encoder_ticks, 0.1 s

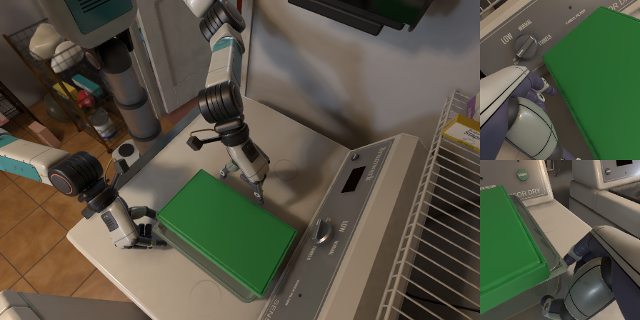R joints -8 39 -4 112 16 -48 83, 492 -317 23, 45 46 -77, 71 -71 0, 19, tips 15 21 122, 16 74 123, 7 36 87, -8 32 78, -18 33 71. L joints 55 1 -63 71 23 -73 61, 595 -129 71, -4 -15 -99, -100 4 4, 65, tips 15 10 122, 16 -103 119, 6 -36 87, -9 -31 79, -18 -32 71. Torso joints 608. Camera 713 -360 618, -26 45 -85, 82 56 5
1957,2493,2002,3321,2226,1496,2993,19,15,21,122,16,74,123,7,36,87,-8,32,78,-18,33,71,2679,2058,1328,2853,2312,1216,2741,65,15,10,122,16,-103,119,6,-36,87,-9,-31,79,-18,-32,71,608

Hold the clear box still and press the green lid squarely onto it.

1957,2494,2003,3321,2227,1497,2992,17,15,22,122,15,71,123,7,36,86,-8,31,78,-18,33,71,2679,2053,1326,2848,2309,1217,2742,65,15,10,122,16,-103,119,6,-36,87,-9,-31,78,-17,-32,71,608
